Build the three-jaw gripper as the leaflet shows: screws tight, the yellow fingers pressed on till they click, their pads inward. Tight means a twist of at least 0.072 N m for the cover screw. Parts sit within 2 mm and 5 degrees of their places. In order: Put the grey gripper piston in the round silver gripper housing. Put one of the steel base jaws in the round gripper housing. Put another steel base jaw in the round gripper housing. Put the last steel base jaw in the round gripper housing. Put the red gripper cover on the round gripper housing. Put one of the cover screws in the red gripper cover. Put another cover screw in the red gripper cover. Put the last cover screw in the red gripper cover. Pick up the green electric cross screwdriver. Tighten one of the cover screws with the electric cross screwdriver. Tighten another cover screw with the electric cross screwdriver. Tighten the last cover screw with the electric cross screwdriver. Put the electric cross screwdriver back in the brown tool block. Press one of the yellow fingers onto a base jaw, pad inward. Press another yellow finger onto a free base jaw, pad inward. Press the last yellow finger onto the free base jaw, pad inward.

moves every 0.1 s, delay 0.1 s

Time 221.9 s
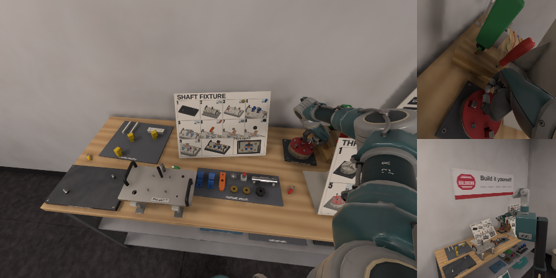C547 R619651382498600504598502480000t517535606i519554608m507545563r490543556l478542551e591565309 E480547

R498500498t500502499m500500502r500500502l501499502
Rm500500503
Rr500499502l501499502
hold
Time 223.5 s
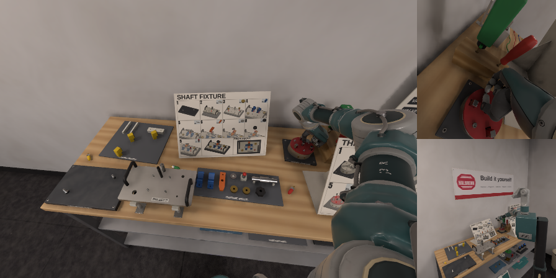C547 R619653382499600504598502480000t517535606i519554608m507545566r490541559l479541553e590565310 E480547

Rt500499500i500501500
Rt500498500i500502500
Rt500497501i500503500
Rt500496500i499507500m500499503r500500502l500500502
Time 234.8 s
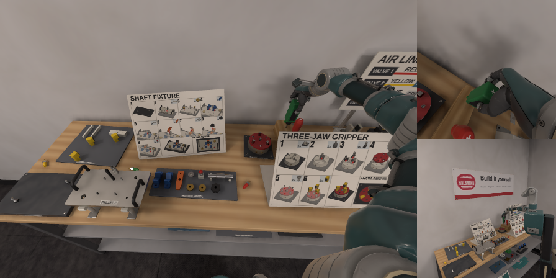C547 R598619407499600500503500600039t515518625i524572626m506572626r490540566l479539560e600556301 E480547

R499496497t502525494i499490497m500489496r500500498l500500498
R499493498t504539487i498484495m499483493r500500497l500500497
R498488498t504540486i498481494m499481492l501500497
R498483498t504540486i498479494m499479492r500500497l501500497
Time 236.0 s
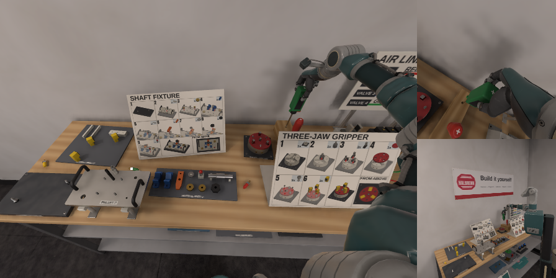C547 R598601407500600500502500600036t515520624i523570625m507570625r490541558l479540552e601552299 E480547

Rr500501499l500501499
hold
hold
R497491497500501500500
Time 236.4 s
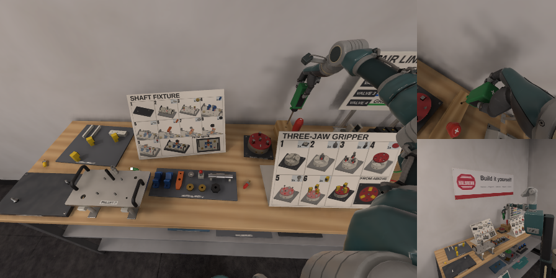C547 R598599407500600500502500600036t515520624i523570625m507570625r490541557l478541551e601552299 E480547

R495484495500503500500m498480492r500502499l500501500
R490484492500506500500
R485491489500509499500
R479496487500513499500e503495495
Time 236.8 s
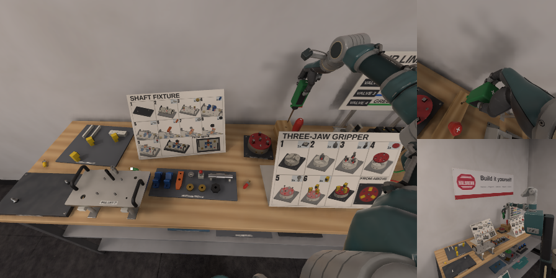C547 R596595406500600500506500600035t515520624i523570625m506570625r490543556l478542551e602551298 E480547

R475498485500516500500
R474498484500517500500
R474499483499518500500
R474499484499518500500
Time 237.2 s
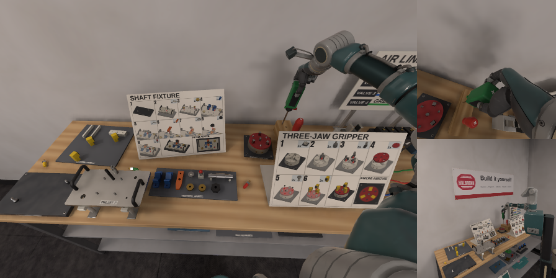C547 R587594401500600500528499596035t516520624i523570625m506570625r490543556l478542551e604549296 E480547

R473498484500517500500
R474499484500517500500
R475500484500517500500
R479505487500514500500
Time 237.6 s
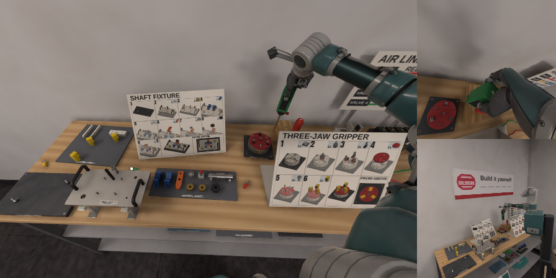C547 R576594395501600500551499586035t516520624i523570625m506570625r490543556l478542551e602548298 E480547

R485510490499510500500
R493514494499505500500
R497514497500502500500
R499511498e499500501
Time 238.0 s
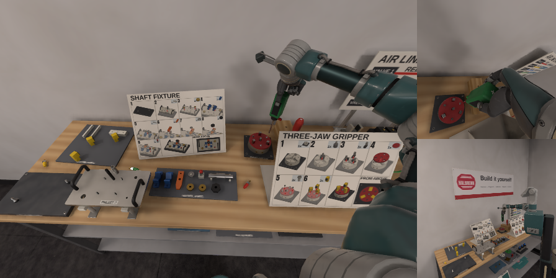C547 R570598391501600500564499577035t516520624i523570625m506570625r490543556l478542551e600549301 E480547

R499507498
R499502498t502540485
hold
hold
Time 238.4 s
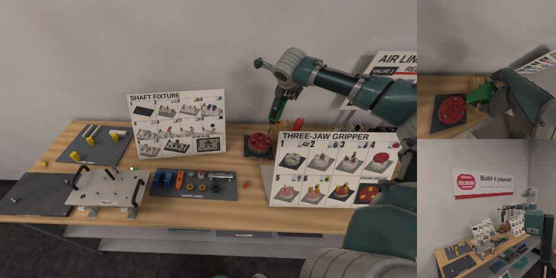C547 R570603391501600500564499577035t515520624i523570625m506570625r490543556l478542551e600549301 E480547

R499500499500498500500
R499501500500497500500
R499501500500497501500
R499500499
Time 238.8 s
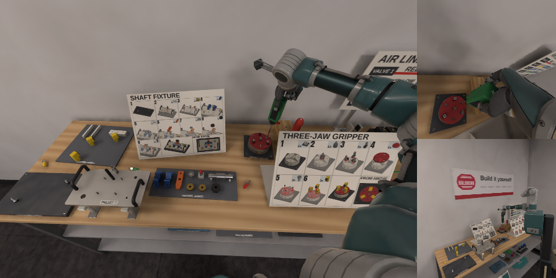C547 R570603391501600500563500578035t514520624i523570625m506570625r490543556l478542551e600549301 E480547

R499499498500499500500
hold
hold
R499499499
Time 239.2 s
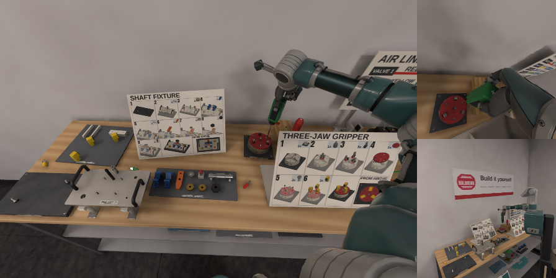C547 R570604391500600500561500579035t514520624i523570625m506570625r490543556l478542551e600549300 E480547

hold
R499500499
R499500499
R499501499
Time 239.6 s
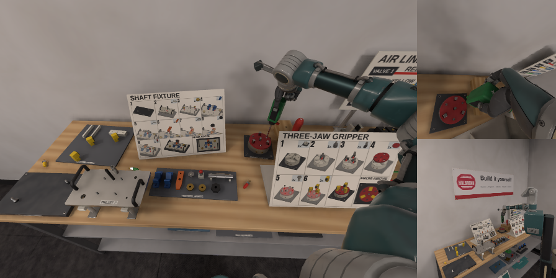C547 R570605392500600500561500579035t514520624i523570625m506570625r490543556l478542551e600549301 E480547

R500501498
R500501498
R500502498
hold
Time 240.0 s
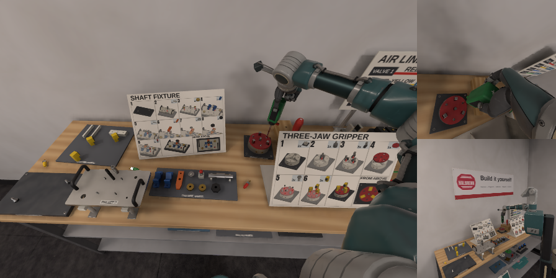C547 R570605392500600500561500579035t514520624i523570625m506570625r490543556l478542551e600550301 E480547

R499503498
hold
R500503498
hold
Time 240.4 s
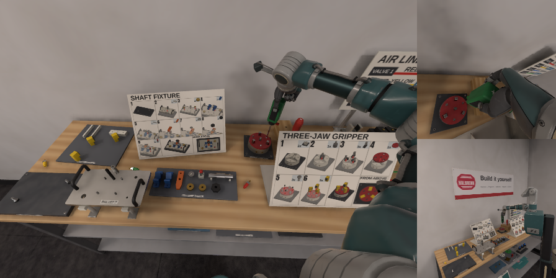C547 R570605392500600500561500579035t514520624i523570625m506570625r490543556l478542551e600550301 E480547

hold
hold
hold
Rt505540485
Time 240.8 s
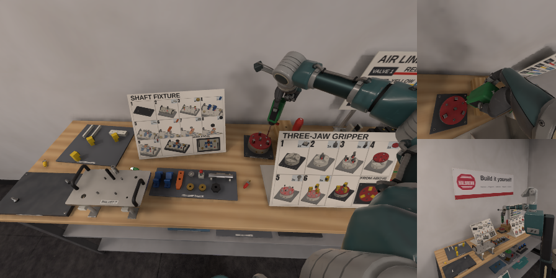C547 R570605392500600500561500579035t514520624i523570625m506570625r490543556l478542551e600550301 E480547

hold
hold
hold
hold
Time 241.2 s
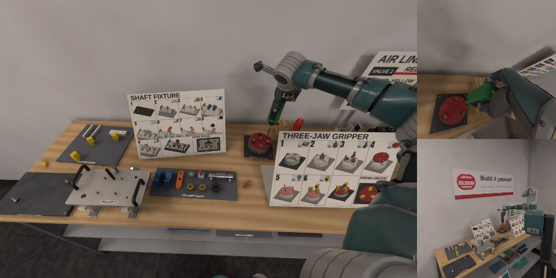C547 R570605392500600500561500579035t514520624i523570625m506570625r490543556l478542551e600550301 E480547

hold
hold
hold
hold
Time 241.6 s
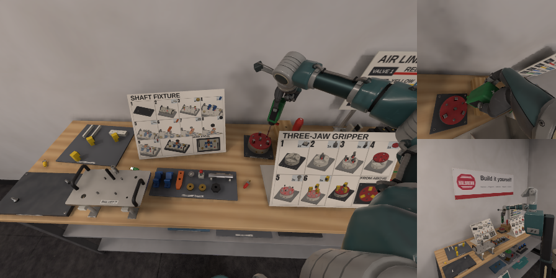C547 R570605392500600500561500579035t514520624i523570625m506570625r490543556l478542551e600550301 E480547

hold
hold
hold
hold
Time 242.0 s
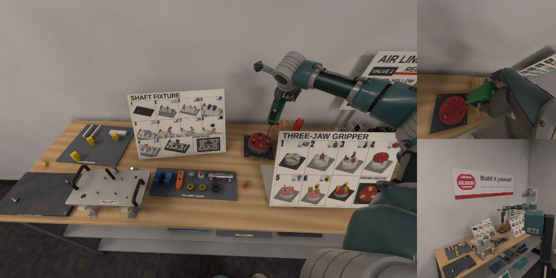C547 R570605392500600500561500579035t514520624i523570625m506570625r490543556l478542551e600550301 E480547

hold
hold
hold
hold
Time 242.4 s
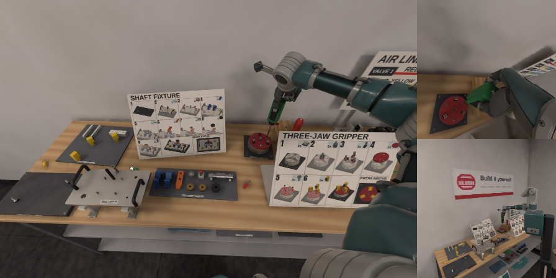C547 R570605392500600500561500579035t514520624i523570625m506570625r490543556l478542551e600550301 E480547

hold
hold
hold
hold
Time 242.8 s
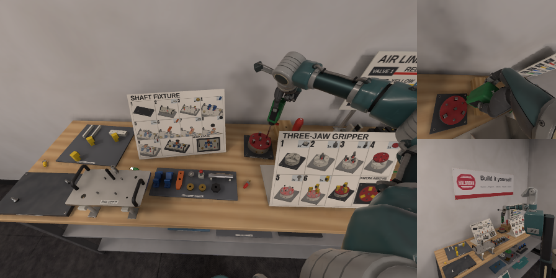C547 R570605392500600500561500579035t514520624i523570625m506570625r490543556l478542551e600550301 E480547

hold
hold
hold
hold
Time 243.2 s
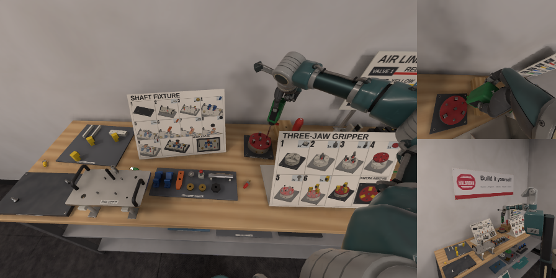C547 R570605392500600500561500579035t514520624i523570625m506570625r490543556l478542551e600550301 E480547

hold
hold
hold
hold
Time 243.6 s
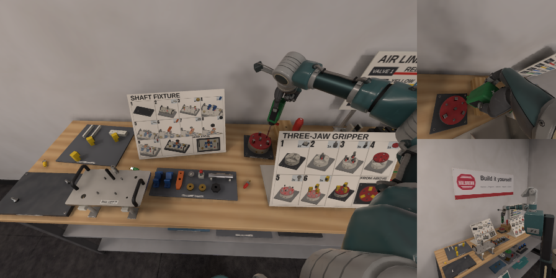C547 R570605392500600500561500579035t514520624i523570625m506570625r490543556l478542551e600550301 E480547

hold
hold
hold
R499502498
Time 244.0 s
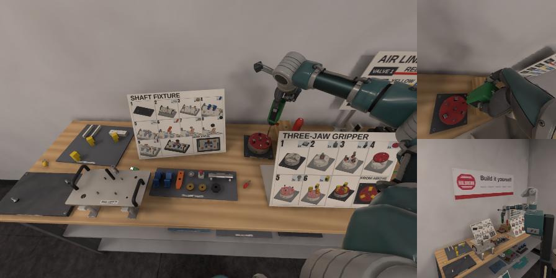C547 R570605392500600500561500579035t514520624i523570625m506570625r490543556l478542551e600550301 E480547

hold
hold
hold
hold
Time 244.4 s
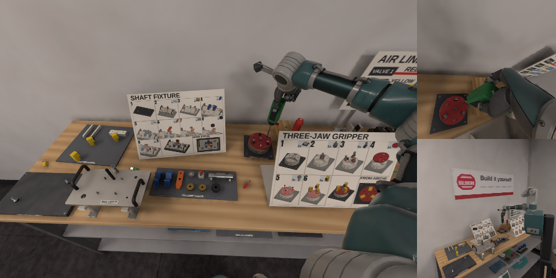C547 R570605392500600500561500579035t514520624i523570625m506570625r490543556l478542551e600550301 E480547

hold
hold
R500502498
hold
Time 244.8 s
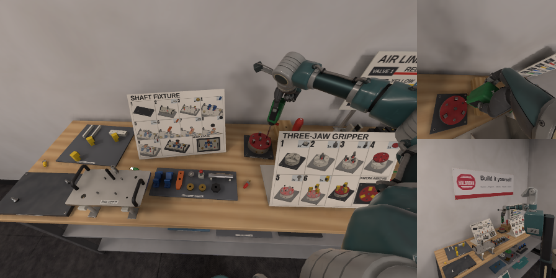C547 R570605392500600500561500579035t514520624i523570625m506570625r490543556l478542551e600550301 E480547

hold
hold
hold
hold
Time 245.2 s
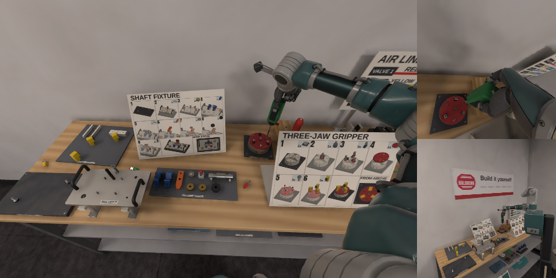C547 R570606392500600500561500579035t514520624i523570625m506570625r490543556l478542551e600550301 E480547

hold
R500503497
hold
hold
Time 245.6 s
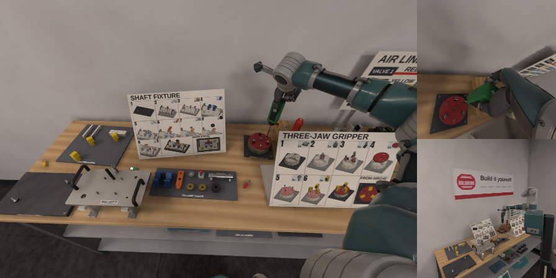C547 R570606392500600500561500579035t514520624i523570625m506570625r490543556l478542551e600550301 E480547

hold
hold
hold
hold
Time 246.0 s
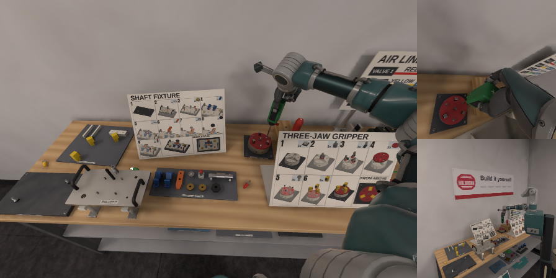C547 R570606392500600500561500579035t514520624i523570625m506570625r490543556l478542551e600550301 E480547

hold
hold
hold
hold
